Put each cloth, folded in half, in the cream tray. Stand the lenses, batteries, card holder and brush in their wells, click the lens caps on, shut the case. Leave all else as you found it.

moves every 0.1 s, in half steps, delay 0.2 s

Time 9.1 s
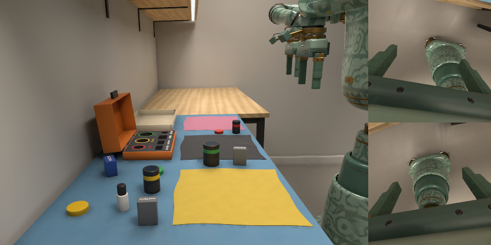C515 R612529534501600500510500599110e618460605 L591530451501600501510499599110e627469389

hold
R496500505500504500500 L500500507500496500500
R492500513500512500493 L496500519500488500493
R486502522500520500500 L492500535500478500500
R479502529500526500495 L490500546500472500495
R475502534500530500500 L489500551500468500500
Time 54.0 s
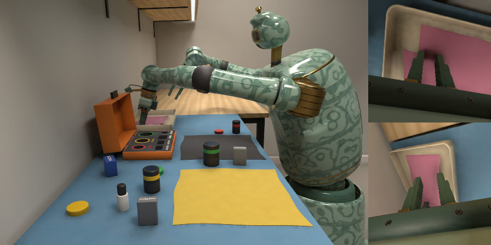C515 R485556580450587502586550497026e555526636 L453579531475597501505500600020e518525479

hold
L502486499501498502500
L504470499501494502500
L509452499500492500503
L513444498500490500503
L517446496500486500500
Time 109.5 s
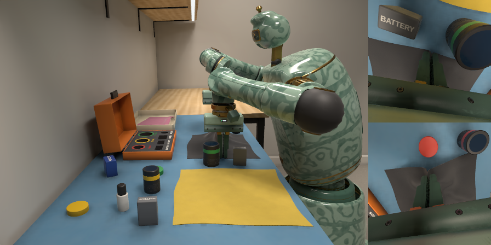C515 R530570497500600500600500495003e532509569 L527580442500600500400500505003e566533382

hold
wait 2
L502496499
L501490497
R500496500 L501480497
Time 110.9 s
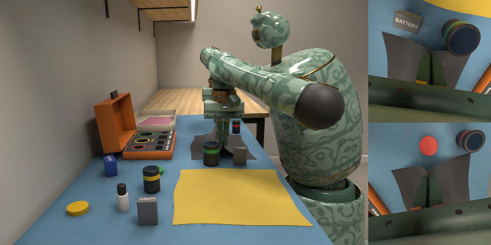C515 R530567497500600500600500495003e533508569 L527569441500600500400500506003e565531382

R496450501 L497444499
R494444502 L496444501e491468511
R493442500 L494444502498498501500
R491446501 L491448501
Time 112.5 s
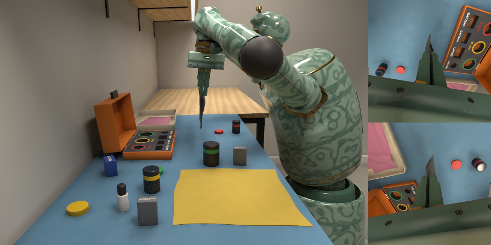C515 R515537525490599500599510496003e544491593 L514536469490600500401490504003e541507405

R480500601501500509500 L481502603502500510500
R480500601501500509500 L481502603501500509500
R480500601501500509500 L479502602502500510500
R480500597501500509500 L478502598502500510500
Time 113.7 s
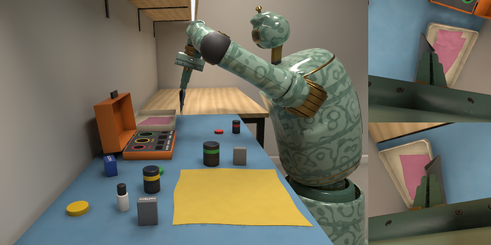C515 R498538579471596501596529496003e562502630 L497537523471596501404471504003e523501453

R435502501500500514500 L433502502501500516500
R429502503501500516500 L427504504501502516500
R423504502501500516500 L423504502501502516500
R422506500500500517500 L422504500501500516500
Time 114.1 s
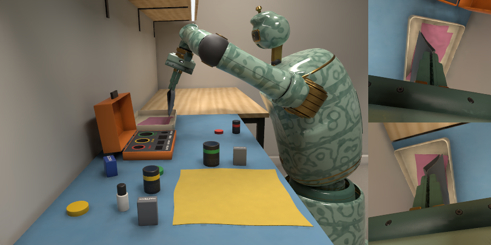C515 R486539581462593501593538497002e558504629 L484538525462592501408462503003e522502456

R423506502500500517500 L423504502501500516500
R426506502500500517500 L426506502501500516500
R430506500501500516500 L431506502501500516500
R438506499501500516500 L438506502500500517500
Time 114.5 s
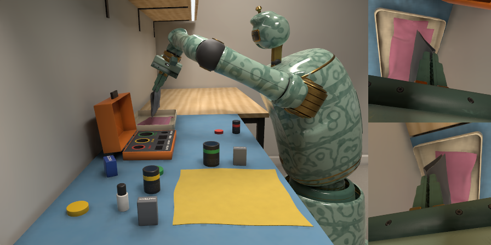C515 R470540581452588502588548497002e551507624 L468540525452588502412452503003e521505459

R446506499500500517500 L445506502500500517500
R457508501499500513500 L457508501501502512500
R463510499500500510500 L464510501501502509500
R467512498500500507500 L468514500501500509500
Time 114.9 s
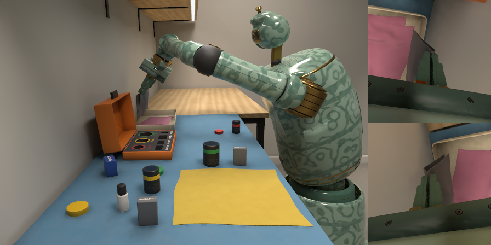C515 R456542582443582502582557497002e546511620 L454542526443582502418443503003e519509463

R471516501500500507500 L472516502500500507500
R477518502500500507500 L477516502500500507500e492524506
R481518501500500507500 L481518501500500507500
R486514500 L487514499
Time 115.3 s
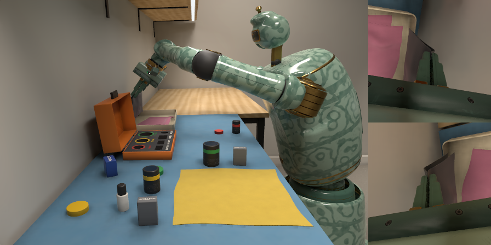C515 R448545582439579502579561497002e543514618 L446545526439579502421439503003e518513464

R492508498501500504500 L493508500
R497504499 L497502499501500502500
L502500499
hold
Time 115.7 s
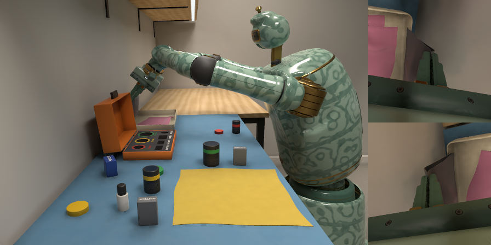C515 R444549582436577503577564497003e541517617 L443549526436577502423436503003e517517465

hold
hold
hold
R504496499
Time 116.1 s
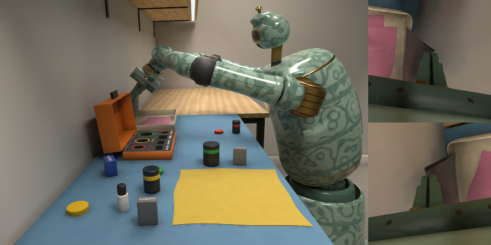C515 R444549582436576503576564497003e541517618 L443549526436577503423436503003e517517464

hold
hold
hold
hold
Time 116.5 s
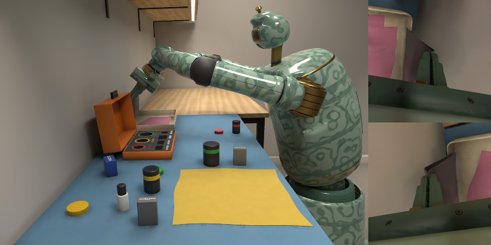C515 R445549582436576503576564497003e542517618 L443549526436577503423436503003e517517464

R507504500 L507504500
R513510498 L514510500
R520516498 L520518498
R526520499 L528522498
R530522501499500498500 L530522498
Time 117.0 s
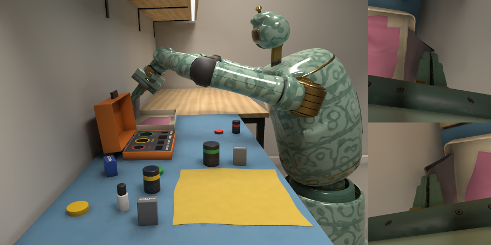C515 R446551582435576503576565497003e542518619 L445551526436577503423436503003e516517463

R530522498 L530520498499500498500
R532520497501500497500 L530520498499500496500
R532520497499500496500 L532520497
R532520497499500496500 L532520497501500497500
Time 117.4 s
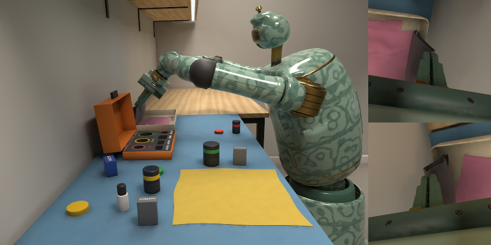C515 R452556582436577502577564497003e545519623 L451556526436577502423436503003e516518459

R532520500499500496500 L530520498501500497500
R532520500 L530522498499500496500
R529522499501500497500 L530522498499500496500
R528524498501500497500 L529522499
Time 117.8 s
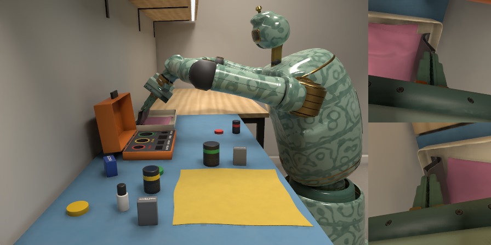C515 R459560581438579502579562497002e548520627 L457560525438579503422438503003e515519456

R528524498499500496500 L528524498501500497500
R529524499499500496500 L528524498499500496500
R529524499 L528524498499500496500
R528524498501500497500 L528526498
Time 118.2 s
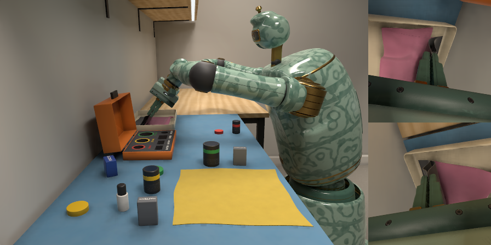C515 R465566581440580502580560497002e550522630 L463566525440580503420440503003e515521455

R526524499 L528526498501500497500
R526524499501500497500 L529524499
R529522499 L529520499501500497500
R526516499499500498500 L523514498
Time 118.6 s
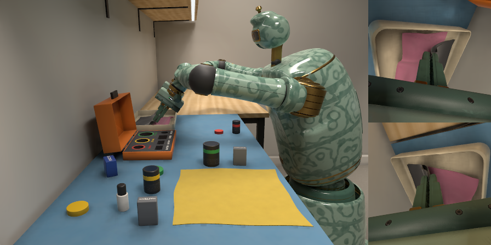C515 R471571581442581502581559497002e552524632 L469571525442581502419442503003e515523453

R518508497 L518508497
R509502499
L504500499
hold
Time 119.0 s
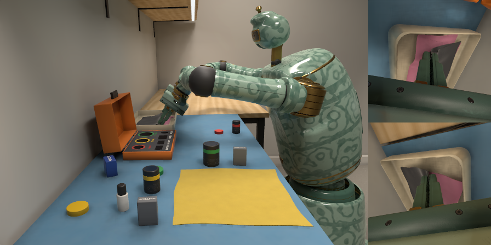C515 R475575581442582502582558497002e554526635 L474574525443582503418443503003e514524452

hold
R504498499500500500513 L503498501500500500513
R504496499 L504496499
hold
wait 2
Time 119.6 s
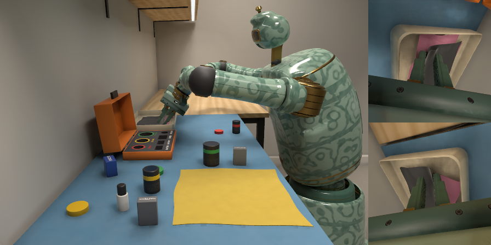C515 R476575581443582502582557497015e554526635 L474574525443582503418443503016e515524452

hold
hold
R504496499500500500503 L504496499498500501503
R507492500500500500505 L507492500498500501505
R512482499 L512482499500500500500
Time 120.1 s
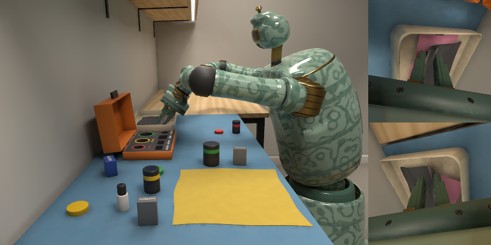C515 R476574581443582502582557497015e554525635 L474574525443582502418443503018e515523452

R516474499500500500503 L516474499502500499503
R522468500502500499500 L520468498501500497500
R526462499502500496505 L523462498499500496505
R530452498499500491500 L529452499500500493500
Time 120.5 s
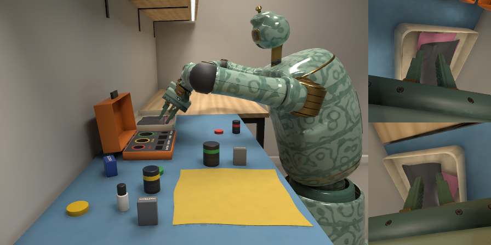C515 R478570581443582502582557497023e555524636 L477570524443582503418443503024e515521452

R535444498499500488500 L533446499499500491500
R530450498500500490500 L529450499499500491500
R523462498500500493500 L522462500499500491500
R512480499 L512480499
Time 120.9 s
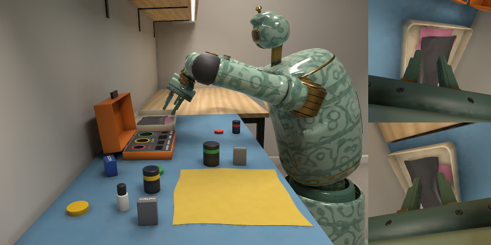C515 R485560580448585502585552497028e558519636 L483560524448585502415447503029e517515451

R504492499
hold
hold
R512492482499500496503 L511492480499498496503e501502480
R524488461500500490504 L523488460499498491504
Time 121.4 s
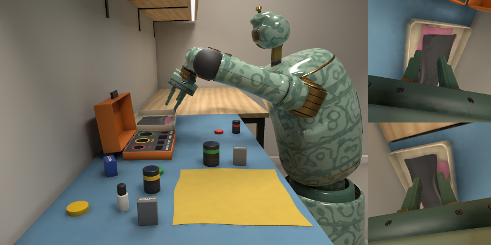C515 R487557580450586502586550497028e559516636 L485557524450587502413450504029e518511452

R536482439500500486500 L536482439501500487500
R542480427500500483500e471462454 L542480427499500484506
R547480421499500481500e469462448 L545480420499500481500
R546480419499500481503e471464447 L545482418498500480500
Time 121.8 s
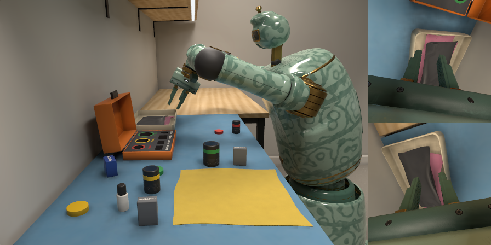C515 R491555573455589502589545496032e556512632 L489554517455589502411455503029e519511444

R543482419499500481500e467472442 L545484418498500480500
R545486418499500481500e467476438 L545484418498498480503
R545492418499500481500 L544490416498498480500
R543492419499498481503 L542492417498500480500
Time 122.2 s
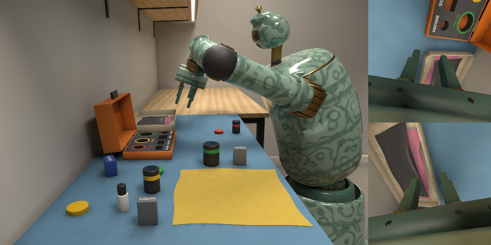C515 R500550556468595502595532496035e549505620 L498550500468595502406468504035e524510428

R542494417497500482500 L542496417497500482500
R540498417499500484500 L541498415499500484500
R540500417498500487500 L538500415499500484500
R540500417499500488500 L537500413498500487503
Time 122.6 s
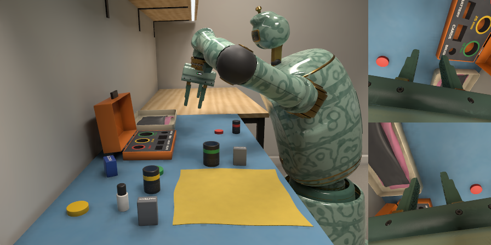C515 R509549538481598501598519496038e543501606 L507549482481598501402481504038e532511413

R538502418499500488500 L537500416496500488500
R538502415499500488503 L536500414498500487500
R536504414498500490500 L534502413498500487500
R535504417498500490500 L534504416498500487500
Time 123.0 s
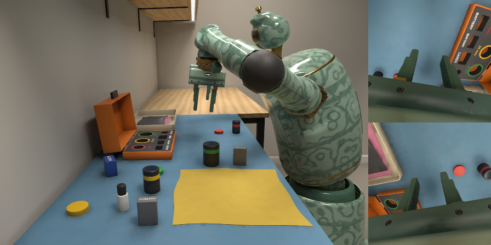C515 R517549520491600501599509496038e538500590 L515549464490599501401490505041e544515399

R528502435499500491500 L528504435498500490500
R520502455498500494500 L519502453
R510502479498500497500 L510500476498500497500
hold
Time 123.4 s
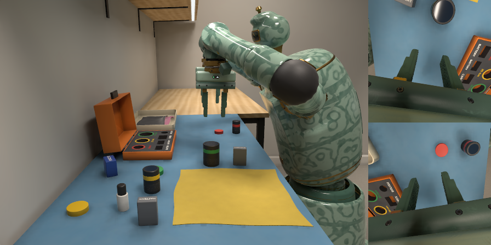C515 R524550503498600501600502495041e536501574 L522550447498600501400498505041e556520389

hold
hold
hold
B500504500
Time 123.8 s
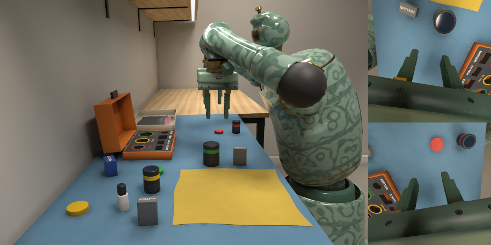C515 R525550500500600500600500495041e536501572 L523550444500600500400500505041e558521387

B499512500
B498521500
B498529500
B498536500
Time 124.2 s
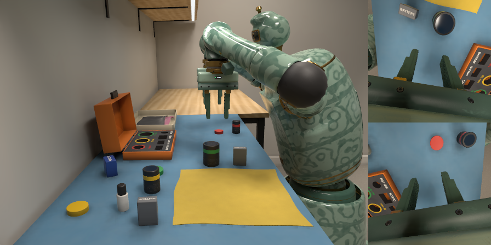C515 R525550498500600500600500495041e535502569 L523550442500600500400500505041e558521385

B497543500
B496549500
B496553500
B496556500
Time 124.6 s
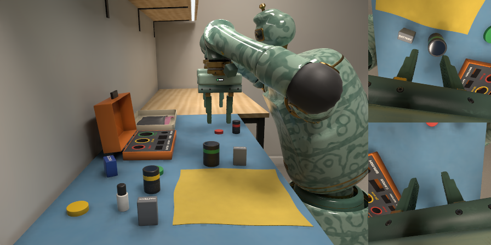C515 R525550483500600500600500495041e535502554 L522550427500600500400500505041e558521370

L500500500 B495558500
B495558500
B496557500
B496555500
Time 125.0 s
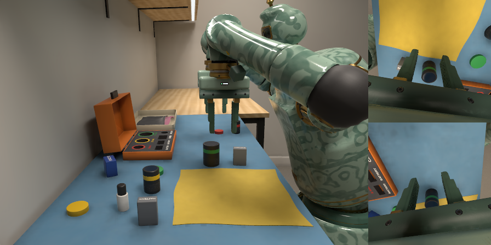C515 R524550459500600500600500495041e534502531 L522550403500600500400500505041e557521346

B496552500
B496547500
B497541500
B497533500
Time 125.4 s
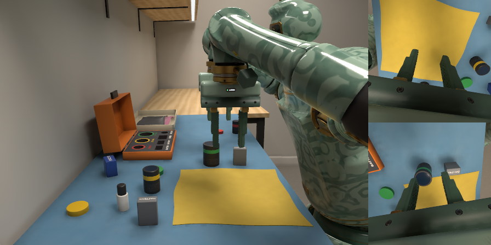C515 R523550435500600500600500495041e534502507 L521550379500600500400500505041e557521322

B498526500
B499517501
B499509500
hold
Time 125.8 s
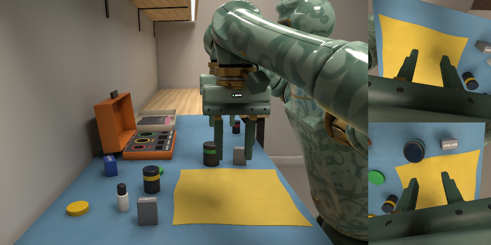C515 R523550420500600500600500495041e533502492 L521550364500600500400500505041e556521307

hold
hold
hold
R506522501 L506518501
